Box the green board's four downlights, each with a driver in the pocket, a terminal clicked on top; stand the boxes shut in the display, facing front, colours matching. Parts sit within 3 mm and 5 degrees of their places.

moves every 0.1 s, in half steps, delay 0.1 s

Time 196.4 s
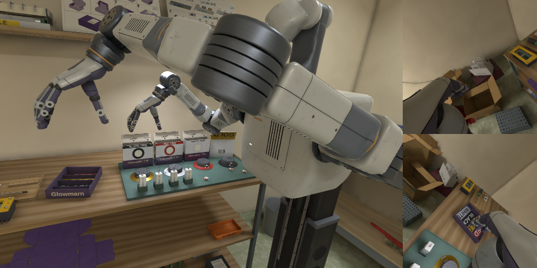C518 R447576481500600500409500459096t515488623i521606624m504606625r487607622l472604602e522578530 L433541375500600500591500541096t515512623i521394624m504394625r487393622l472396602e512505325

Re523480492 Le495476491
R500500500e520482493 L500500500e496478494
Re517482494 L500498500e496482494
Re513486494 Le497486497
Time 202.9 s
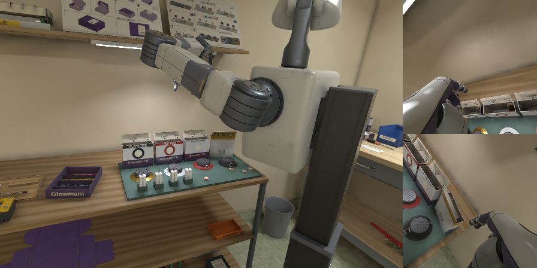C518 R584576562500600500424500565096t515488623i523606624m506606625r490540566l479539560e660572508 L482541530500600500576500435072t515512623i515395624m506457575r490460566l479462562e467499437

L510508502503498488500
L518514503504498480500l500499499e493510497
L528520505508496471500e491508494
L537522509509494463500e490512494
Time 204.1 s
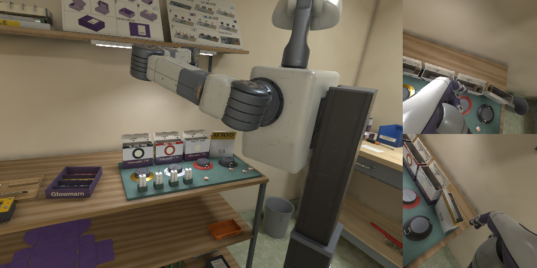C518 R584576562500600500424500565096t515488623i523606624m506606625r490540566l479539560e660572508 L508543535577559525562440450072t515512623i515395624m506457575r490460566l479461560e459510432

L515438521493452383500e475544472
L490430524489448377500e475550472
L462430525484444370500e474556468
L431436526478442368500e477554467
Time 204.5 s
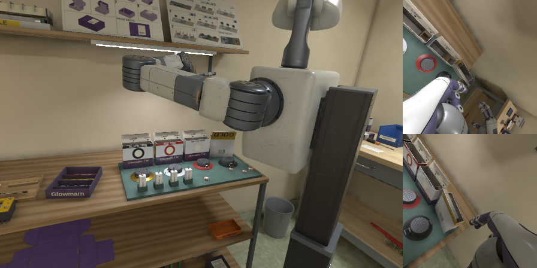C518 R584576562500600500424500565096t515488623i523606624m506606625r490540566l479539560e660572509 L513530540586495551515407466072t515512623i515395624m506457575r490460566l479461560e454518427

L402452523475444365500e476554462
L376472519471444363500e480556459
L355498512466442359500e482554460
L345528504465444358500e484554455
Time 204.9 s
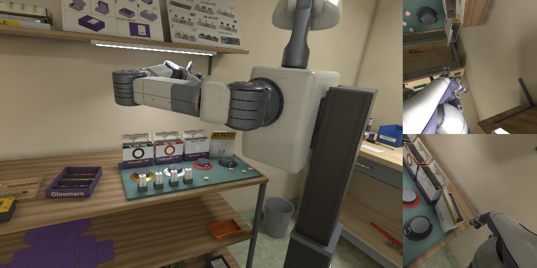C518 R584576562500600500424500565096t515488623i523606624m506606625r490540566l479539560e660572508 L493518547531451582443422474072t515512623i515395624m506457575r490460566l479461560e450528420

L341560492465444358500
L346588481464446360500
L358614466463446362500
L379632453465448369500
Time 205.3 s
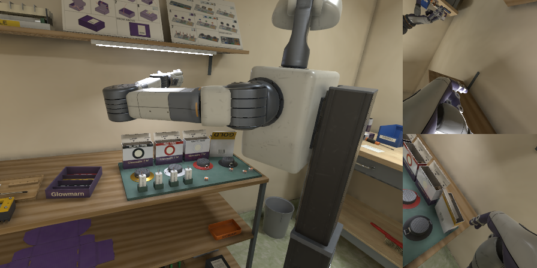C518 R584576562500600500424500565096t515488623i523606624m506606625r490540566l479539560e660572508 L460529546459481589411489456072t515512623i515395624m506457575r490460566l479461560e447538412

L401642440464446375500e496544457
L416634429464446386500e495530459
L431616420463446401500e492508460
L445598413464446414500e490490461
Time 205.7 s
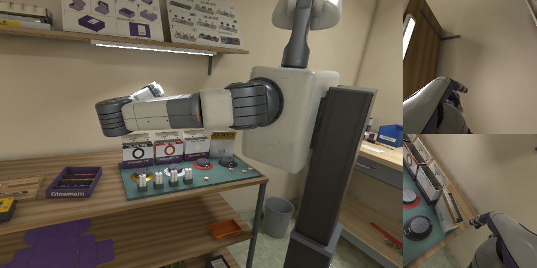C518 R584576562500600500424500565096t515488623i523606624m506606625r490540566l479539560e660572508 L438558535442547566446538425072t515512623i515395624m506457575r490460566l479461560e446545403

L461590409462448422500e490486466
L471572411466452430500e491484468
L476546415470456440500e491478468
L479524418474458448500e492472473
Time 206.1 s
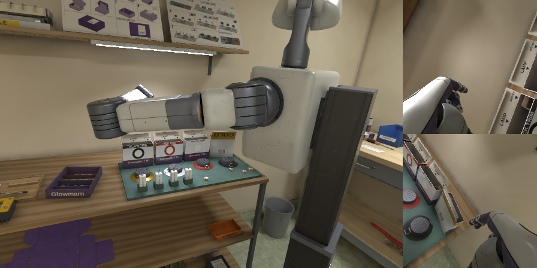C518 R584576562500600500424500565096t515488623i523606624m506606625r490540566l479539560e660572508 L430577516462587532497533406072t515512623i515395624m506457575r490460566l479461560e444543396

L485514425475462455500
L492508434479468461500
L497504445482474469500
L501502455486480475500
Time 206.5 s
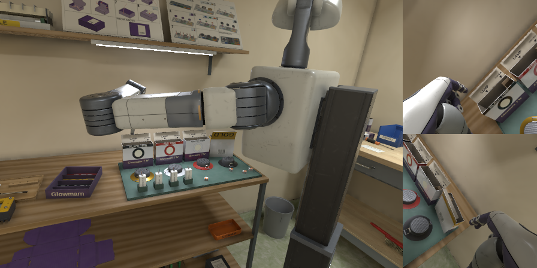C518 R584576562500600500424500565096t515488623i523606624m506606625r490540566l479539560e660572508 L428581500486599509530513405072t515512623i515395624m506457575r490460566l479461560e443539390

L503500467488486482500
L502500479492490488500e499488493
L502500490
hold
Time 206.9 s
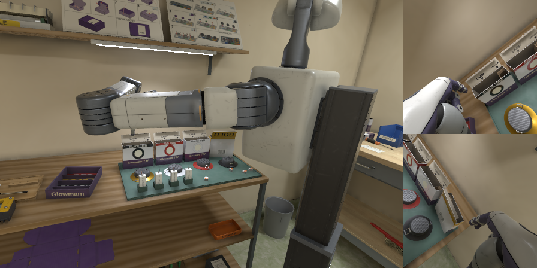C518 R584576562500600500424500565096t515488623i523606624m506606625r490540566l479539560e660572508 L429582493499600500541501409072t515512623i515395624m506457575r490460566l479461560e442538388

hold
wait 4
R496502498
R486502497497498501500
R477504493e488504513
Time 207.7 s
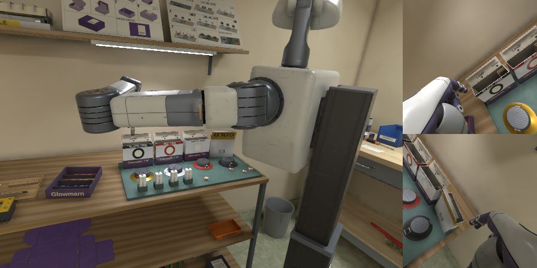C518 R584576562500600500424500565096t515488623i523606624m506606625r490540566l479539560e660572508 L429582492500600500542500409072t515512623i515395624m506457575r490460566l479461560e442537387

R466506488497496501500e484508517
R457508485497496501500e481508520
R447510481495494502500e476504527
R443510477493492501500e473504530
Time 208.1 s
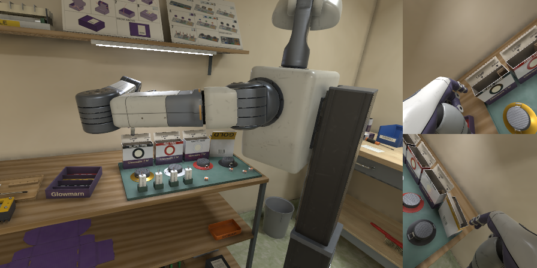C518 R578577560499600498422501563096t515488623i523606624m506606625r490540566l479539560e657572512 L429582493500600500542500409072t515512623i515395624m506457575r490460566l479461560e442537387

R438510473493492501500e469504533
R433510468494492500500e466502536
R431510463496492500500e463498537
R430510459496492498500e463496539
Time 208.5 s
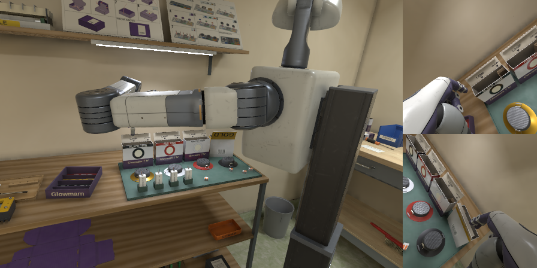C518 R566579555499600494419503559096t515488623i523606624m506606625r490540566l479539560e652573518 L429582493500600500542500409072t515512623i515395624m506457575r490460566l479461560e442537387

R434510456496492498500e462492541
R436510455497492497500e459488542
R442510453498492495500e459484542
R448510453499494493500e462480541
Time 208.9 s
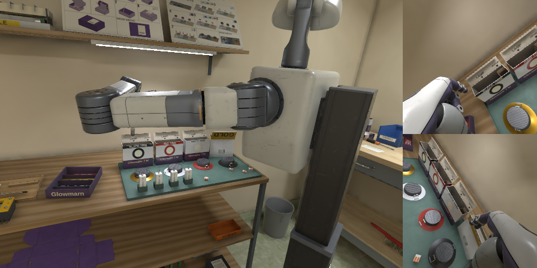C518 R553581546501600491416506554096t515488623i523606624m506606625r490540566l479539560e644571526 L429582492500600500542500409072t515512623i515395624m506457575r490460566l479461560e442537387

R456512454499494493500e465476538
R463514457500496494500e467472534
R471516460501498492500e471470534
R478518463504498491500e476468531
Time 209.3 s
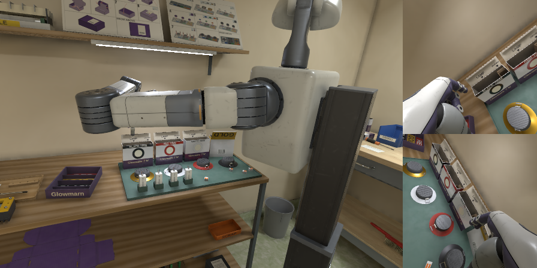C518 R544583538507599491415510551096t515488623i523606624m506606625r490540566l479539560e637566534 L428582493500600500542500409072t515512623i515395624m506457575r490460566l479461560e442537387

R484518470504500491500e475464529
R491518475504502491500e481466525
R496516479504502491500e485468522
R501516481504502491500e488470519
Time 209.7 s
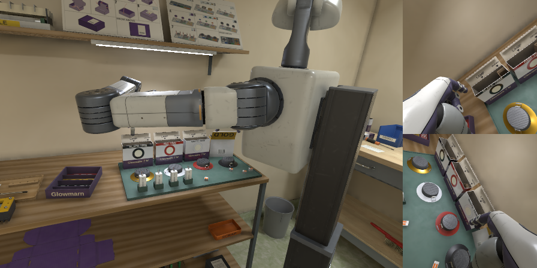C518 R540587531513599494415515551096t515488623i523606624m506606625r490540566l479539560e632560540 L428582493500600500542500409072t515512623i515395624m506457575r490460566l479461560e442537387

R504516484505504493500e491470516
R506514490505506493500e494472515
R507512492504504495500e496478509
R509510495502504494500e497482507
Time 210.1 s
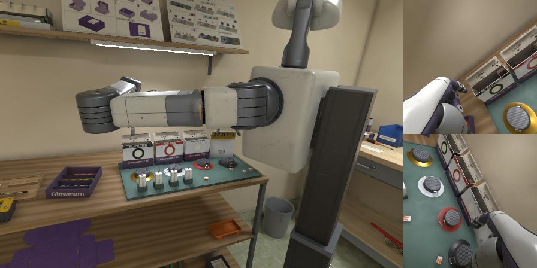C518 R541590528519598496418518554096t515488623i523606624m506606625r490540566l479539560e630554543 L429582492500600500542500409072t515512623i515395624m506457575r490460566l479461560e442537387

R509510495502504494500e497482507
R507508499e498482506
R503506499501502498500e498490504
R503502499e497494501
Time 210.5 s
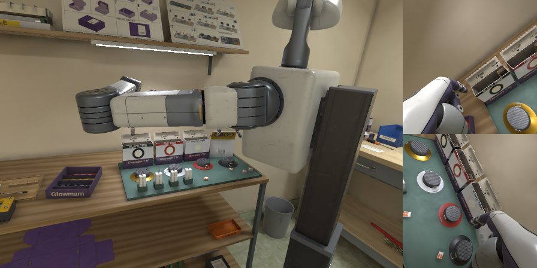C518 R543592528522598498420519556096t515488623i523606624m506606625r490540566l479539560e630551545 L429582493500600500541500409072t515512623i515395624m506457575r490460566l479461560e442537387

hold
hold
hold
hold
hold
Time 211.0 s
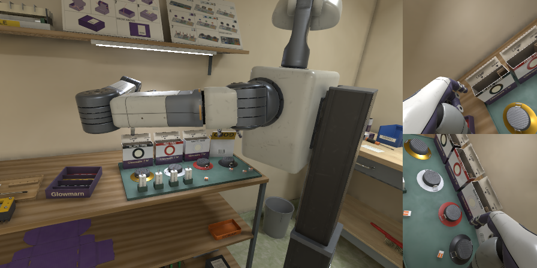C518 R543592527522597498420520557096t515488623i523606624m506606625r490540566l479539560e630550545 L429582492500600500541500409072t515512623i515395624m506457575r490460566l479461560e442537387

R500502500
R505506498502498496500
R515512495504496491500e498490504
R529520492504494484500e502480505
R542524493506492481500e505470504
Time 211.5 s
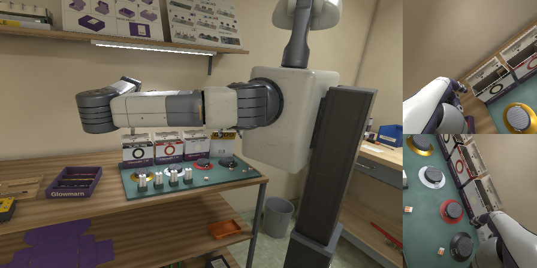C518 R545593527526597499420522556096t515488623i523606624m506606625r490540566l479539560e629550545 L429582493500600500542500409072t515512623i515395624m506457575r490460566l479461560e442537387

R553530491505490476500e507468503
R559530492504490474500e510470502
R561528492504492474500e514474502
R559524494503494477500e512474498
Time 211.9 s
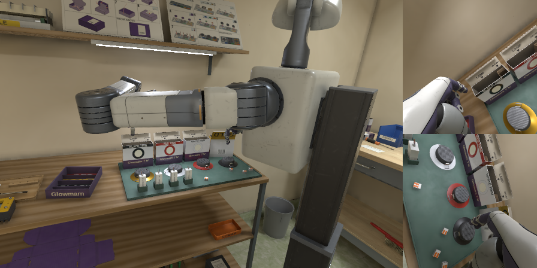C518 R556599525541591504421533552096t515488623i523606624m506606625r490540566l479539560e631544546 L429582492500600500542500409072t515512623i515395624m506457575r490460566l479461560e442537387

R547518495503496482500e509480499
R529510497501498487500e504486502
R514504497
hold
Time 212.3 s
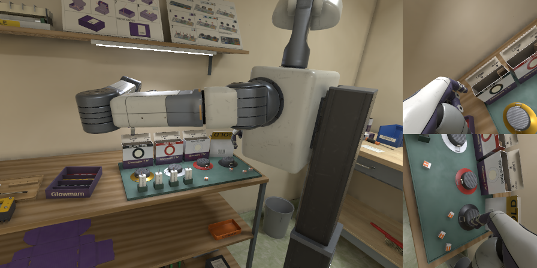C518 R565602524551586507424541550096t515488623i523606624m506606625r490540566l479539560e633540546 L429582492500600500542500409072t515512623i515395624m506457575r490460566l479461560e442537387

R500500500
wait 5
R497500501
R493498501501500503500
R486494503500500506500e501508498
R477492504499502508500e498514499
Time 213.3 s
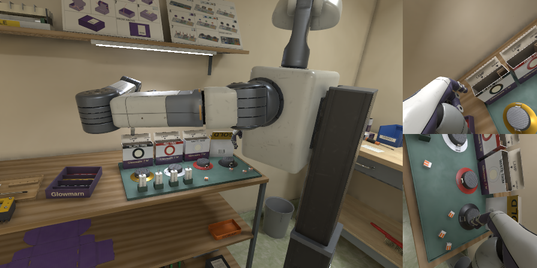C518 R564602525551586507424541550096t515488623i523606624m506606625r490540566l479539560e633539546 L429582492500600500542500409072t515512623i515395624m506457575r490460566l479461560e442537387

R471490503497504512500e494518498
R464486505498504514500e492522499
R459482505497506518500e497526497
R456478508496508520500e491528494
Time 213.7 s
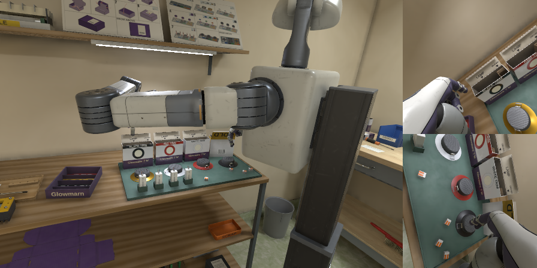C518 R559600525544590505422536551096t515488623i523606624m506606625r490540566l479539560e632543546 L429582492500600500542500409072t515512623i515395624m506457575r490460566l479461560e442537387

R455476510495510522500e497534492
R454474512495510522500e499538493
R457472515495512524500e500538489
R462470519495514524500e503536488
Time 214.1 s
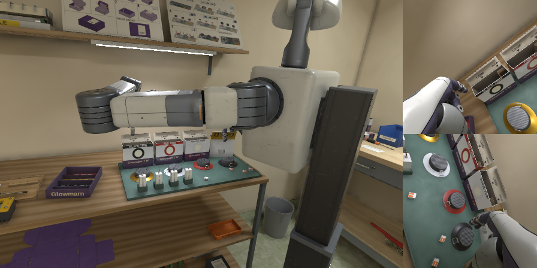C518 R549595527531595500421526555096t515488623i523606624m506606625r490540566l479539560e631549544 L429582492500600500541500409072t515512623i515395624m506457575r490460566l479461560e442537387

R469470524495518524500e506536485
R473470528493518523500e509538482
R481470531493518523500e513536479
R488472534494520521500e515536478
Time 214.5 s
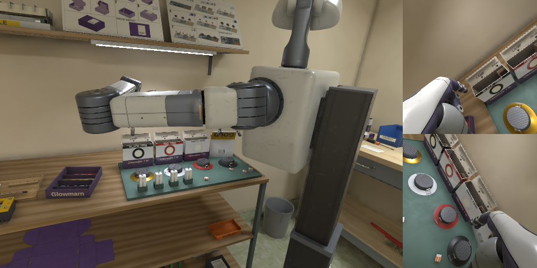C518 R542590531515599493424516563096t515488623i523606624m506606625r490540566l479539560e632556542 L429582492500600500541500409072t515512623i515395624m506457575r490460566l479461560e442537387

R495474535494520519500e515532478
R499478534495518517500e515528480
R504482532497516514500e514524482
R506486528497516512500e513520484
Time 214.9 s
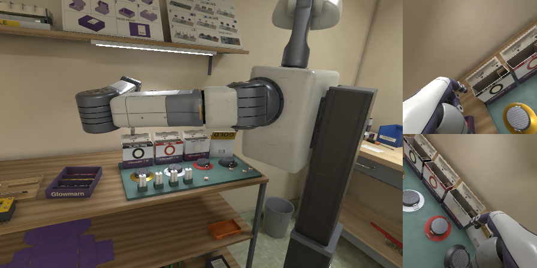C518 R540584538501599488431509572096t515488623i523606624m506606625r490540566l479539560e635562537 L429582492500600500541500409072t515512623i515395624m506457575r490460566l479461560e442537387

R508488523496512509500e510516485
R507492516498508506500e509512489
R504496510498506504500
hold
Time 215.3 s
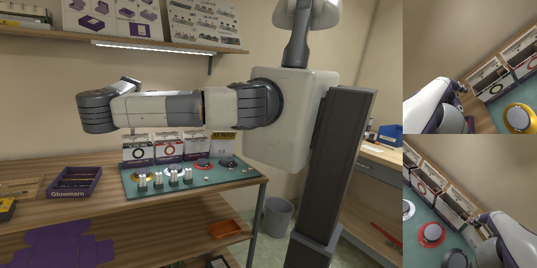C518 R541582542493599486437506577096t515488623i523606624m506606625r490540566l479539560e637566535 L429582493500600500541500409072t515512623i515395624m506457575r490460566l479461560e442537387

hold
R500498500
hold
hold
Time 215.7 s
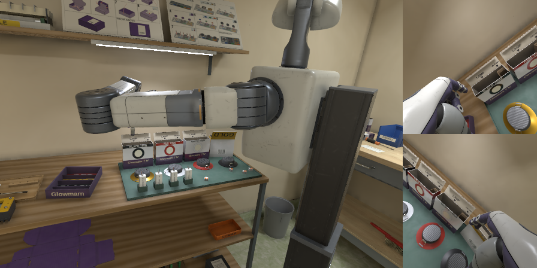C518 R541582543492599486438506578096t515488623i523606624m506606625r490540566l479539560e637566534 L428582492500600500542500409072t515512623i515395624m506457575r490460566l479461560e442537387

hold
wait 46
R498508527501502498500t500503501i500496501m500496500
R496518559502508496500t500512501i500485501m500488500
R493526592501520492500m500488500
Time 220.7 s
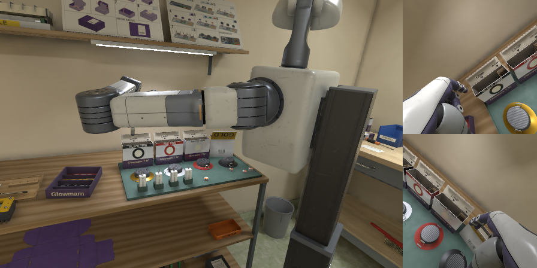C518 R541583546493599487438506579096t515489624i523602625m506604625r490540566l479539560e637566534 L429582492500600500542500409072t515512623i515395624m506457575r490460566l479461560e442537387

R492532611500530489500t500512500i501489500m500488500
R490534625502540486500t500511500i501489500m500488500
R490538630500544485500t500513500i500488500m500488500
R490536621500540485500t500513500i500489500m500488500
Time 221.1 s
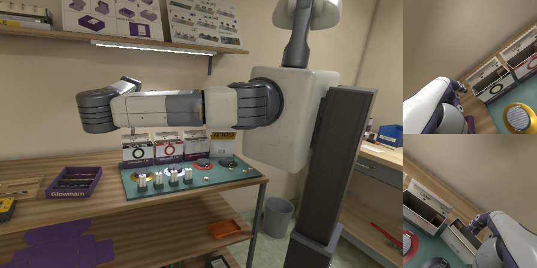C518 R540589568498599487457510590065t515506624i524584626m506587625r490540566l479539560e630567537 L429582493500600500542500409072t515512623i515395624m506457575r490460566l479461560e442537387

R491538608499534487500t500511500i500488500m500488500
R495542576502526490500t500510500i500488500m500488500
R499546539502516494500t500509500i500489500m500488500
R501532513t500510500m500495500
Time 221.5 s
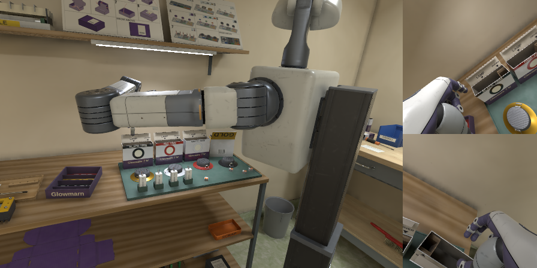C518 R539597586503599486478514596035t515520624i524569626m506572625r490540566l479539560e618570540 L428582493500600500542500409072t515512623i515395624m506457575r490460566l479461560e442537387

R501514503500502500500t500505500m500495500
Rt500504500
Rt500503499i500497499m500497499
Rt501515496i499492498m500493497r500500498l500501498
